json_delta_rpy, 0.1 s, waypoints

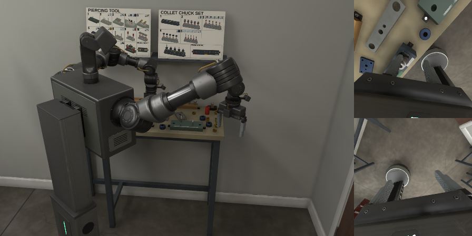R 453 -443 317, 0 0 -100, 0 -100 0, 110. L 604 237 129, -1 0 -100, -48 -88 0, 55. Base. Camera -646 -1126 1032, 65 60 -46, 68 -73 1

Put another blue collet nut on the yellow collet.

{"right": {"position": {"x": -0.2, "y": 0.9, "z": 0.0}, "rotation": {"roll": 0.1, "pitch": 0.0, "yaw": 0.0}}, "left": {"position": {"x": 26.7, "y": -43.4, "z": -30.0}, "rotation": {"roll": 0.0, "pitch": -0.5, "yaw": 13.5}}}
